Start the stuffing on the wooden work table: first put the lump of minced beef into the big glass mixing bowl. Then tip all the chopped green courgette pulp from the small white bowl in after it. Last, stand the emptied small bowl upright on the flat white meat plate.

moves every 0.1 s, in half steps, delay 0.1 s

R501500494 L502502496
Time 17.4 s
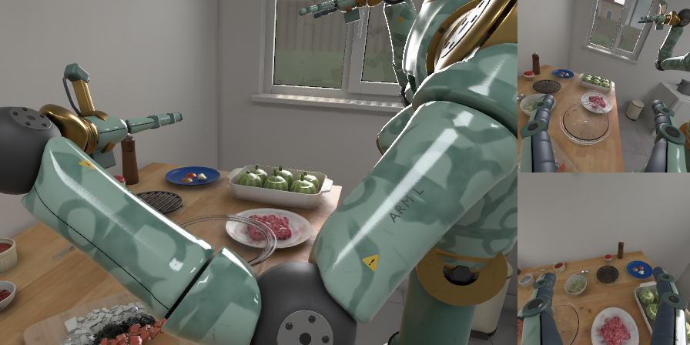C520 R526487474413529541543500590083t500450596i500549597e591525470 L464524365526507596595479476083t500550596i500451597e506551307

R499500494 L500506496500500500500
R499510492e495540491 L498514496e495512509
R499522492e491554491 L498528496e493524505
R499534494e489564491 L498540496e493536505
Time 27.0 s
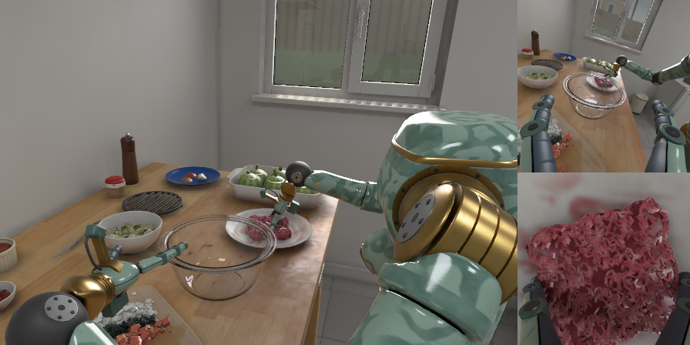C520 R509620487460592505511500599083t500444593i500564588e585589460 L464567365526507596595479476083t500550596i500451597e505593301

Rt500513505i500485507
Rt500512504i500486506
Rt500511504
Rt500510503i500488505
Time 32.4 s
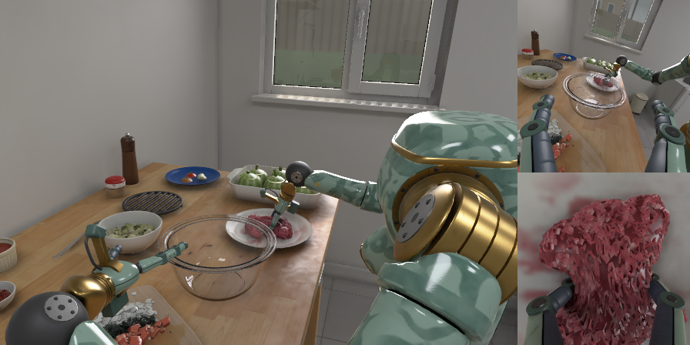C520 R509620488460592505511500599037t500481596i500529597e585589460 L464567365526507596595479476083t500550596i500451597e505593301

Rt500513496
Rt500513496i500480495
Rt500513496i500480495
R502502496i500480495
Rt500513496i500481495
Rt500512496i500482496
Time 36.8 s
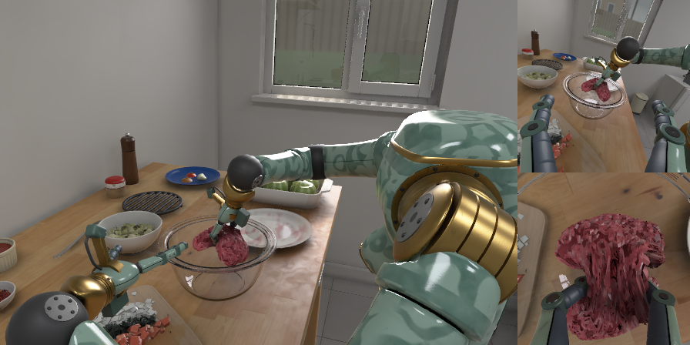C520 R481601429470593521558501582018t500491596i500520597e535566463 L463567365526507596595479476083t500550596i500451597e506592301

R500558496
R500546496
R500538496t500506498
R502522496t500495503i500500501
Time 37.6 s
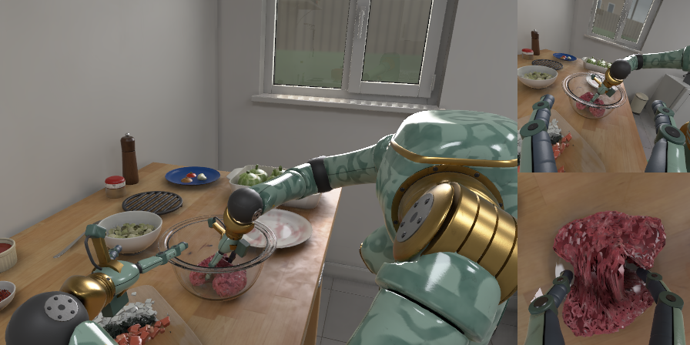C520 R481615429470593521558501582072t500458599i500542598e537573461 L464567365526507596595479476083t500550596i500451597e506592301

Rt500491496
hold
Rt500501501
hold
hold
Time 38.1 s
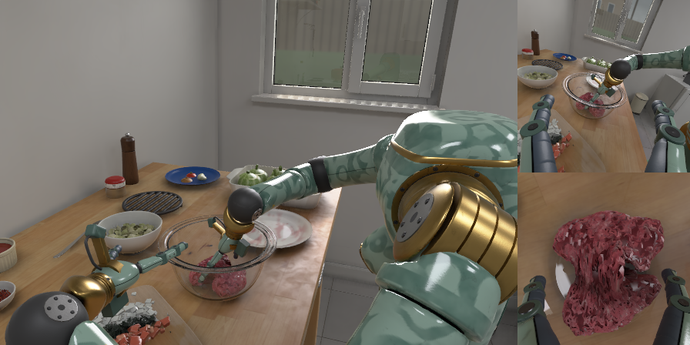C520 R481615429470593521558501582083t500444593i500555593e537573461 L463567365526507596595479476083t500550596i500451597e505592301

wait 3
R502484496
R503462494
R505436493498504502500
R507418493493510505500
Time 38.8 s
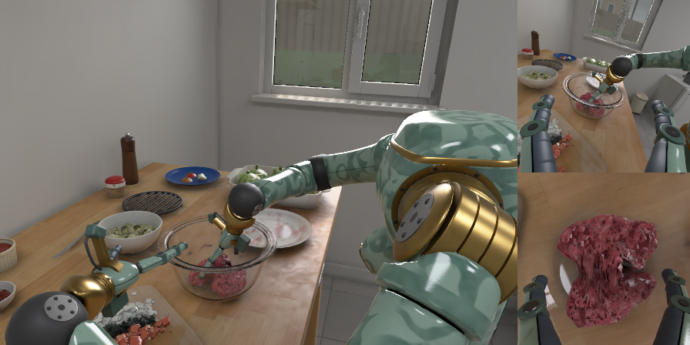C520 R481611429470593521558501582083t500444593i500555593e537571462 L463567365526507596595479476083t500550596i500451597e505592301

R502406498485516508500
R493404507480522512500t500507503i500494503
R470426531479526512500t500513503i500488503
R445456554477526511500
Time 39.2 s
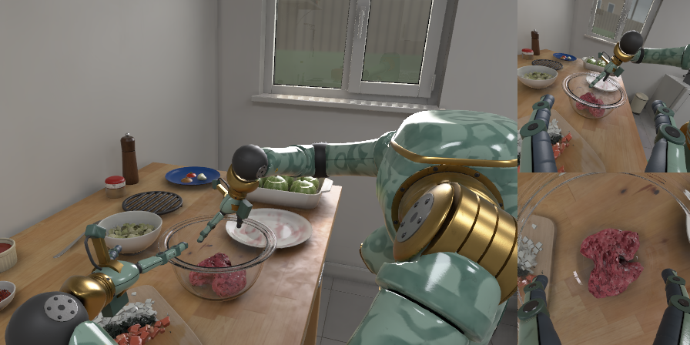C520 R481591430466593515566512574083t500446594i500555594e537564464 L463567365526507596595479476083t500550596i500451597e506592301

R430482568475526511500t500508501i500489502
R427496574475526511500i500486501
R427502574475526511500t500508500i500487500
R425504574475526509500i500489500
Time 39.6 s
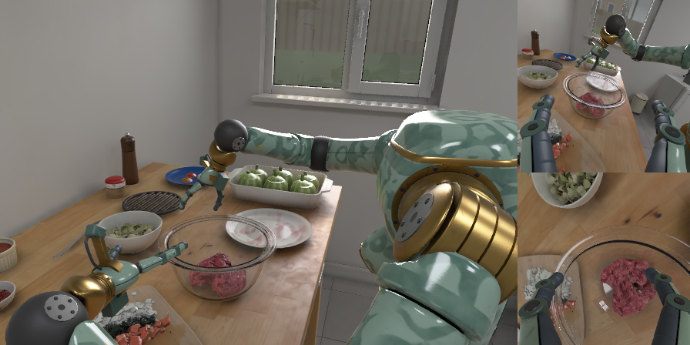C520 R468585444461592505577530556071t500458597i500540597e537562466 L463567365526507596595479476083t500550596i500451597e505592301

R425504574475526509500t500507500i500489500
R429508570475524507500t500506500i500495500
R441526560477522505500t500507500i500495500
R457542543479520506500t500507500i500497500
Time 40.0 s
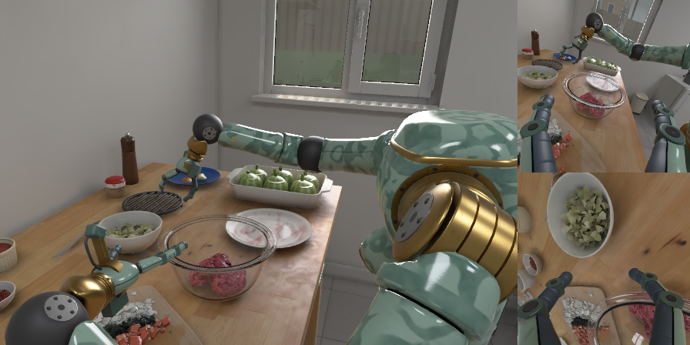C520 R451586460455589495583544534049t500467597i500527597e531561462 L463567365526507596595479476083t500550596i500451597e506592301

R477546524483516504500t500502500i500498500
R493540507490510503500t500509499i500481495
R502522498496504502500t500504500i500499500
R505508495498502500500t500515497i500482495
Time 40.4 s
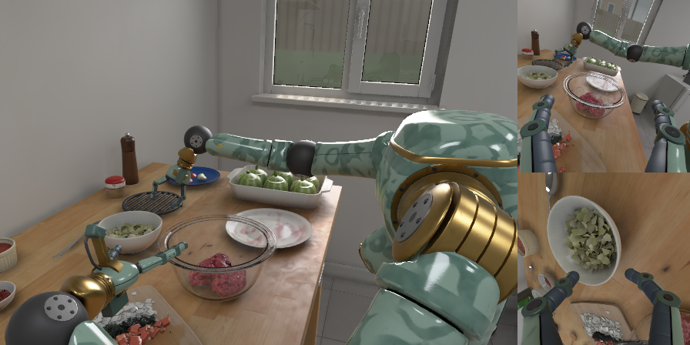C520 R444595467452587489585550518037t500474597i500521596e527563457 L463567365526507596595479476083t500550596i500451597e506592301

Rt500499500i500508501
Ri500507501
Ri500511502
hold
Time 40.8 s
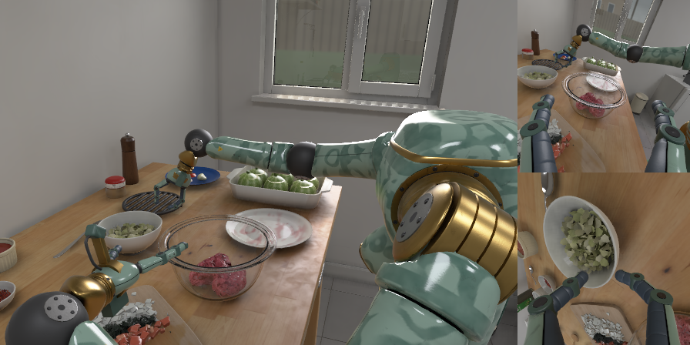C520 R444596467451587489585550517028t500479596i500518596e527564457 L463567365526507596595479476083t500550596i500451597e506592301

R505498495
hold
hold
hold
R501514492
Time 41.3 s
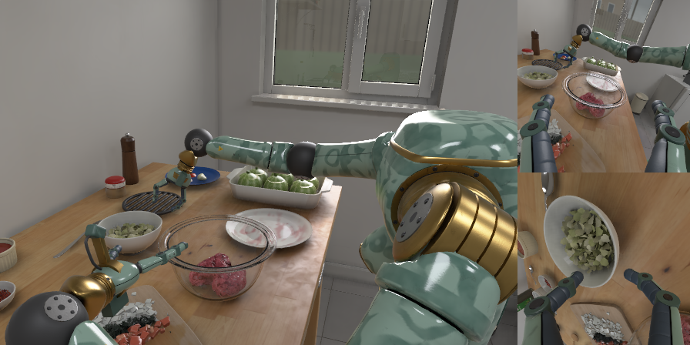C520 R445596467451587489585550517036t500476596i500523597e527564457 L463567365526507596595479476083t500550596i500451597e506592301

R497532490
R493550487
R491558487
R495552489
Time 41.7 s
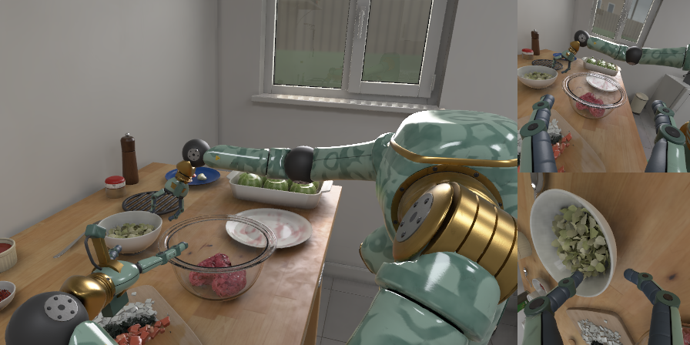C520 R443603466451587489585550517036t500476596i500523597e526566455 L463567365526507596595479476083t500550596i500451597e506592301

R499540492t500504500i500496500
R501532492t500512498i500483496
R501526494t500503500i500497500
R503516494t500514496i500480493
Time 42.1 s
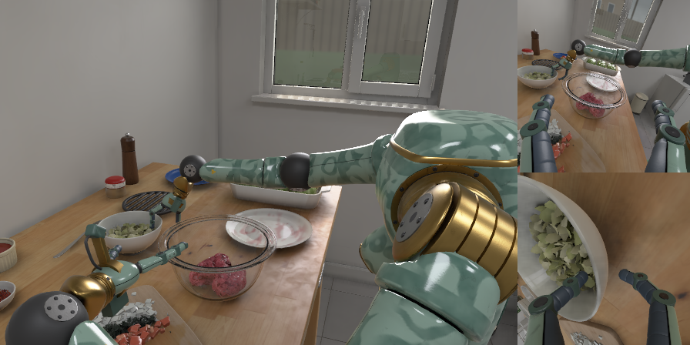C520 R441612465452587489585550517021t500483596i500515595e523569451 L463567365526507596595479476083t500550596i500451597e506592301

Rt500497501i500506502
Rt500496501
Rt500501502i500501503
Rt500503501i500497501
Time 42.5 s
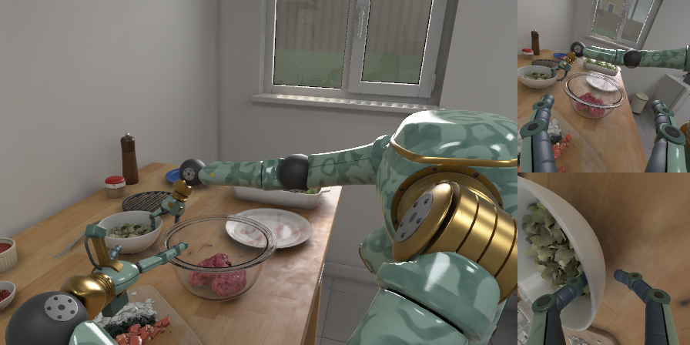C520 R441613465452587489585550517022t500483596i500516597e522569450 L463567365526507596595479476083t500550596i500451597e506592301

Rt500505500
Rt500505500i500494500
Rt500505500i500494500
Rt500505500i500494500
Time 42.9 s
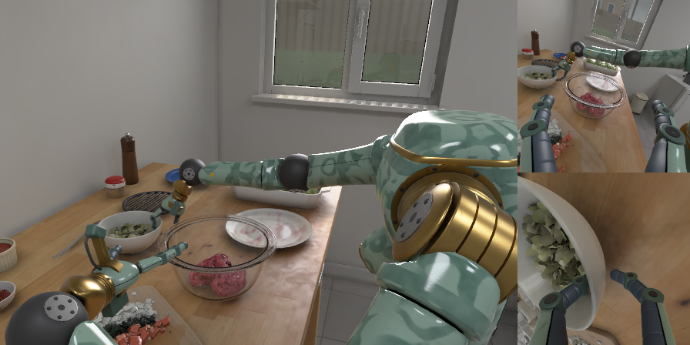C520 R441613465452587489585550517010t500489596i500510597e522569450 L463567365526507596595479476083t500550596i500451597e506592301

Rt500505500i500494500
Rt500505500i500494500
Rt500509496i500487493
Rt500523482i500469471
Rt500531466i500464446
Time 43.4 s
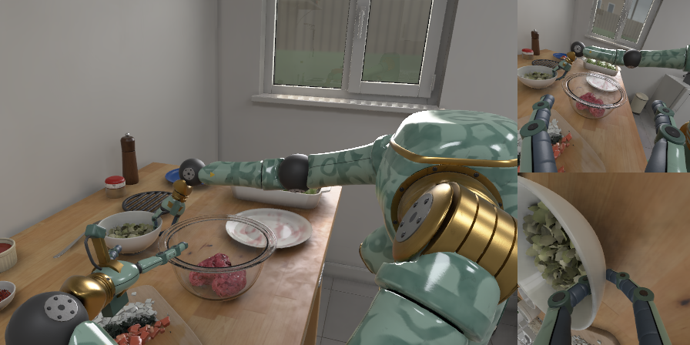C520 R441613465451587489585550517000t500493597i500505598e522569450 L463567365526507596595479476083t500550596i500451597e506592301

Rt500532463i500466442
Rt500532464i500465444
Rt500531465
Rt500531466
R505496495
R504496496
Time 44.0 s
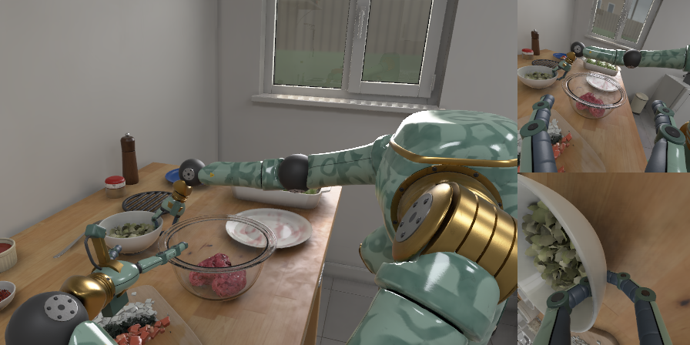C520 R441614465452587489585549517000t500496595i500504595e522569450 L463567365526507596595479476083t500550596i500451597e506592301

hold
R507496495
hold
hold
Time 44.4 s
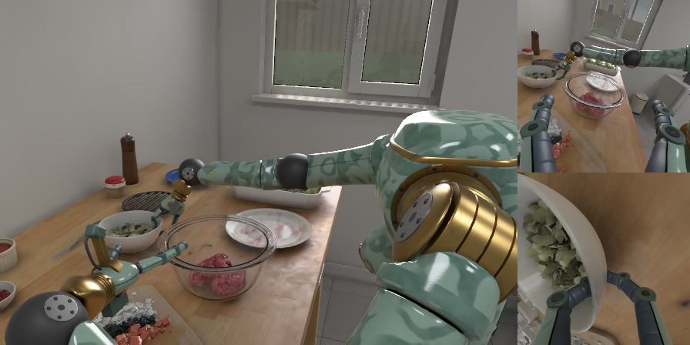C520 R441613465452587489585549517000t500496595i500504595e522569450 L463567365526507596595479476083t500550596i500451597e506592301

R509480493
R513458489
R516432488
R518412488
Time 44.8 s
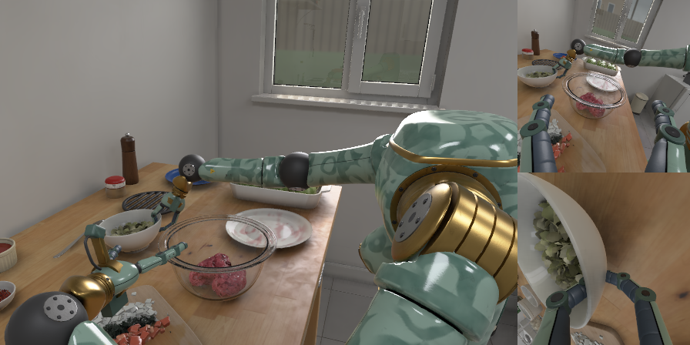C520 R441609465452587489585549517000t500494595i500504595e523568452 L463567365526507596595479476083t500550596i500451597e506592301

R520394480500508502500
R527392473500516502500
R537400462500524502500
R550414449500528500500
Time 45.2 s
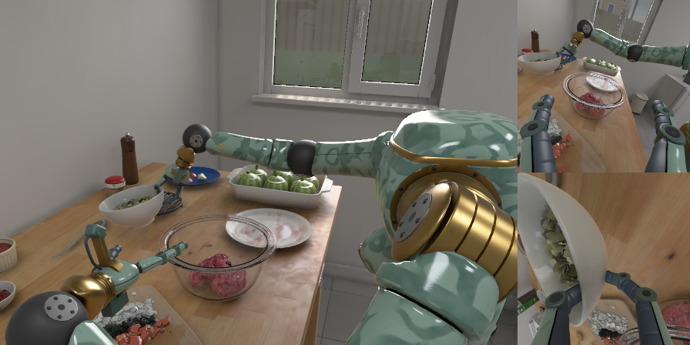C520 R445589462451587492586549512000t500494595i500504595e528562459 L463567365526507596595479476083t500550596i500451597e506592301

R564436437500530500500
R575456430500530500500
R583476427500530496500
R585486425499528492500
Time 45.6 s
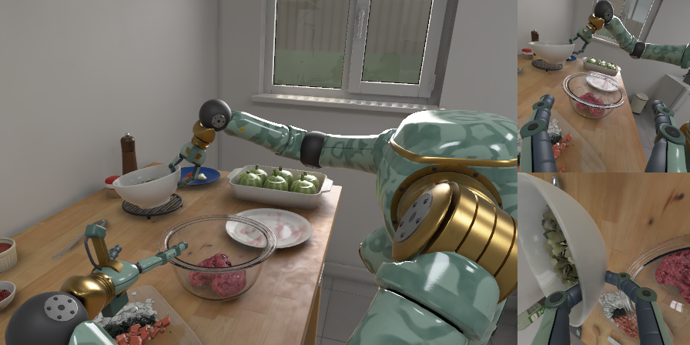C520 R458575450451587503587549493000t500494595i500504595e534559464 L463567365526507596595479476083t500550596i500451597e506592301

R585492423497528488500
R584492421496530485500e517494512
R582490421494530483500e511476511
R582488421494530481500e509458513
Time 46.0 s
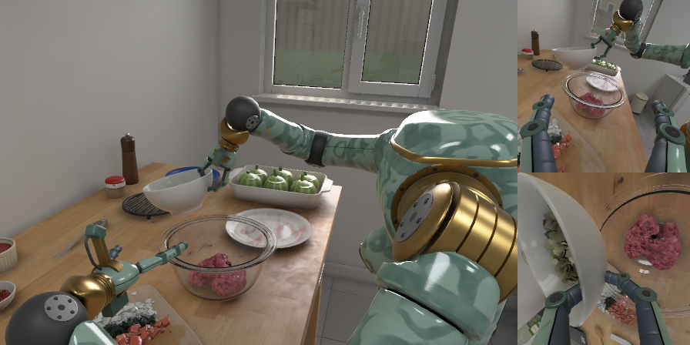C520 R477572436461591511587541473000t500494595i500504595e535558465 L463567365526507596595479476083t500550596i500451597e506592301

R582486421492530479500e505452511
R579486423490530479500e503450506
R573488428488528480500e509446507
R564488435488526482500e513450510
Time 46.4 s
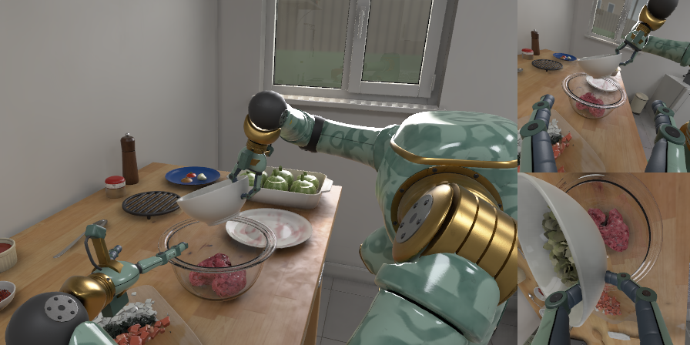C520 R494569420477596513584527453000t500494595i500504595e530548463 L463567365526507596595479476083t500550596i500451597e505593301

R548490449491520487500e519460510
R532492464493514491500e524472515
R517496478e528492521
R505498491498502498500e530500522
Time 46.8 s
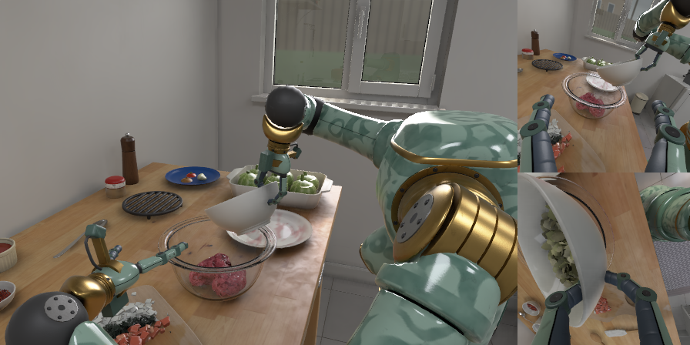C520 R505568410488599509578515439000t500494595i500503595e528538461 L463567365526507596595479476083t500550596i500451597e505593301

hold
hold
R501498494
R501498494502500502500
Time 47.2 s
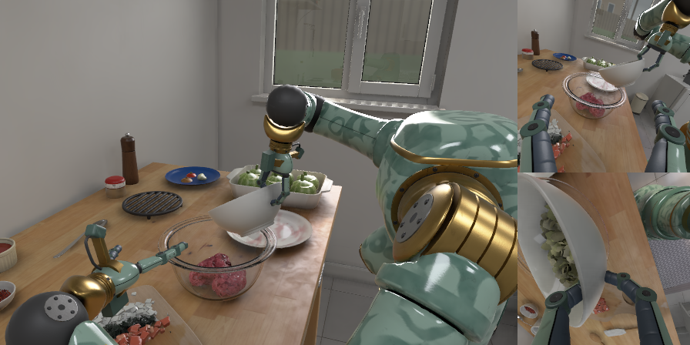C520 R506567410490599508577513438000t500494595i500503595e528537460 L463567365526507596595479476083t500550596i500451597e505593301

hold
hold
hold
hold
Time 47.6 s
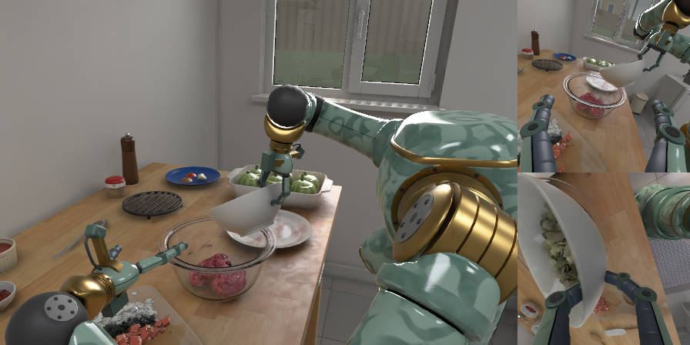C520 R506567410489599508577514438000t500494595i500503595e528537460 L463567365526507596595479476083t500550596i500451597e505593301

hold
hold
hold
hold
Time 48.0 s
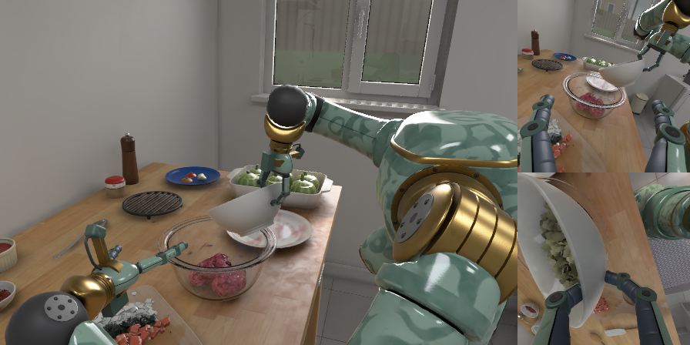C520 R506567410489599508577514438000t500494595i500503595e528537460 L463567365526507596595479476083t500550596i500451597e505593301

hold
hold
hold
hold
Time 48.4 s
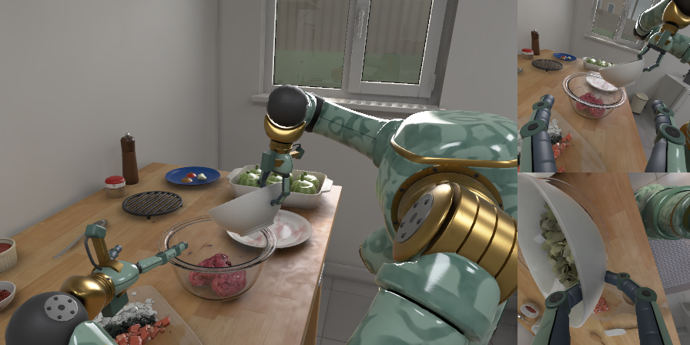C520 R506567410489599508577514438000t500494595i500503595e528537460 L463567365526507596595479476083t500550596i500451597e505593301

hold
hold
hold
hold
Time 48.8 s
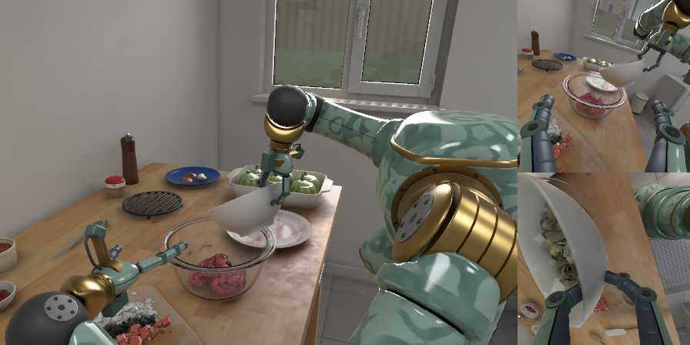C520 R506567410489599508577514438000t500494595i500503595e528537460 L463567365526507596595479476083t500550596i500451597e505593301

hold
hold
hold
hold
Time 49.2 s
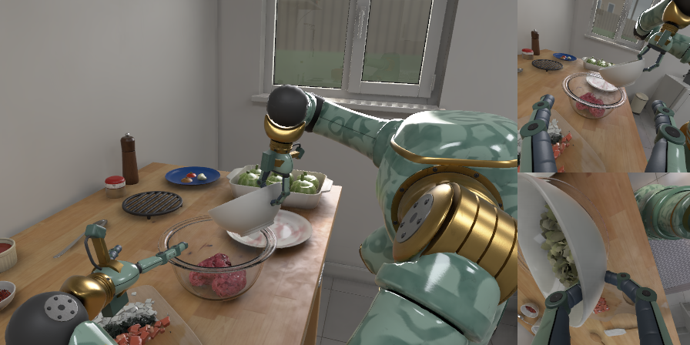C520 R506567410489599508577514438000t500494595i500503595e528537460 L463567365526507596595479476083t500550596i500451597e505593301

hold
hold
hold
hold
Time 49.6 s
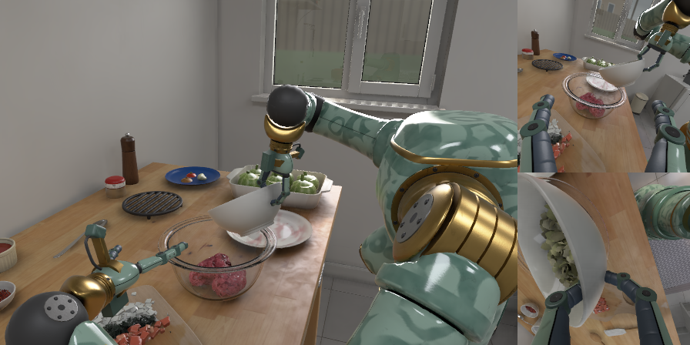C520 R506567410489599508577514438000t500494595i500503595e528537460 L463567365526507596595479476083t500550596i500451597e505593301

hold
hold
R493498489498508496500e526498521
R486496484493516491500e524490517
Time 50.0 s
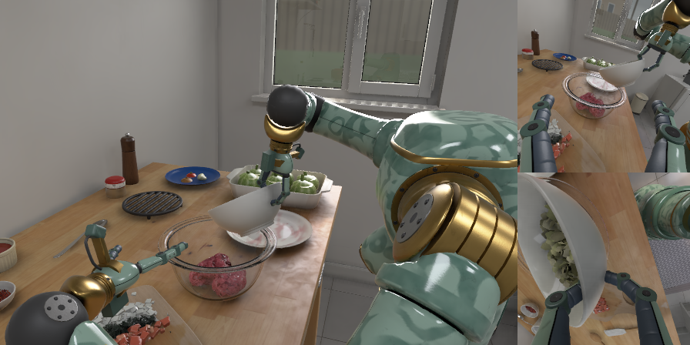C520 R506567410489599508577514438000t500494595i500503595e528537460 L463567365526507596595479476083t500550596i500451597e505593301

R478496481489522489500e518498514
R472496483485526486500e516510516
R470496484484528486500e516512516
R469498486482530486500
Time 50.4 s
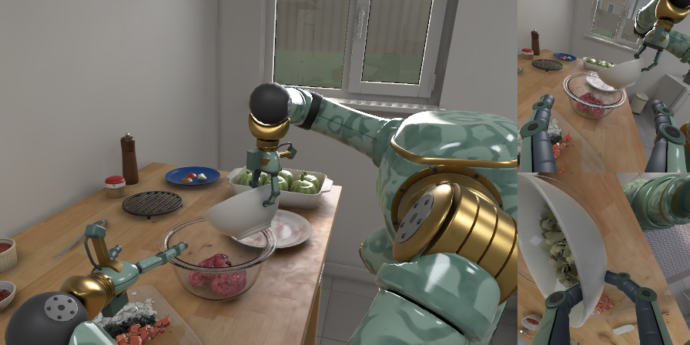C520 R502567407499600501568502426000t500494595i500503595e526535458 L463567365526507596595479476083t500550596i500451597e505593301

R469496488482530486500
R469496490479528488500
R470496495479528488500
R470498499477528487500
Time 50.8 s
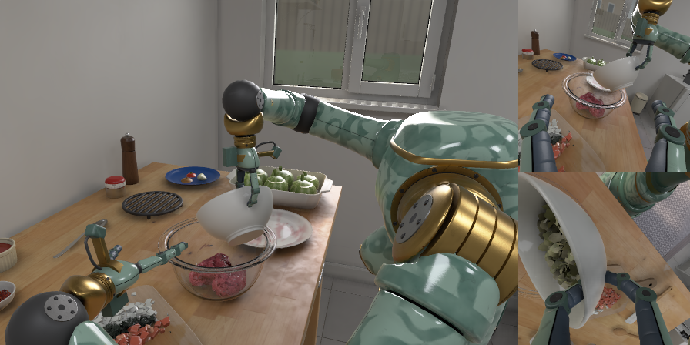C520 R495566405508599485549483415000t500494595i500503595e525537458 L463567365526507596595479476083t500550596i500451597e505593301

R471498503475526489500
R475498507473524491500
R477500511471522491500
R478502516471520491500
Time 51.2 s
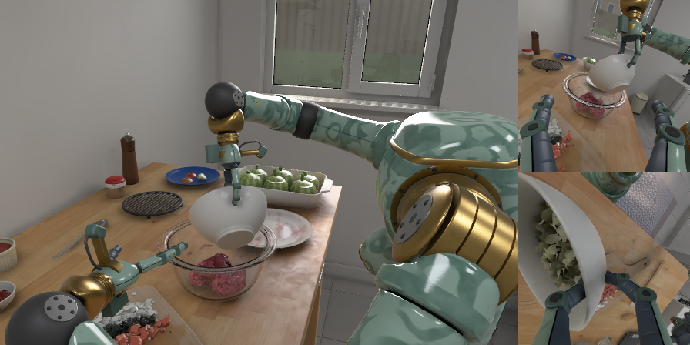C520 R489566406512593464530462412000t500495595i500503595e526541460 L463567365526507596595479476083t500550596i500451597e505593301

R480502518469520492500
R484502518468518494500
R486498520468518494500
R485496522468518494500
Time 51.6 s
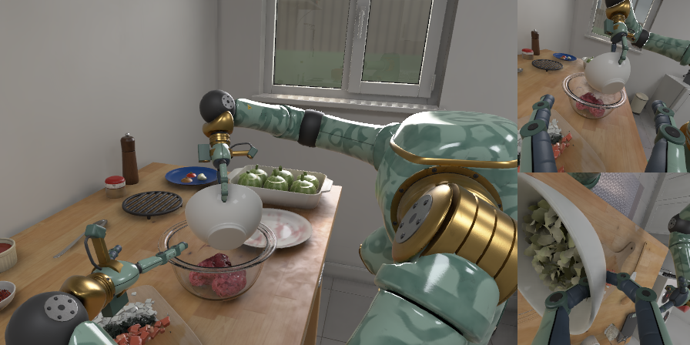C520 R485566410511581442515441421000t500495594i500503595e530547463 L463567365526507596595479476083t500550596i500451597e505593301

R487496523466518496500
R489496525466518498500
R493498525466518498500
R495500526466518500500
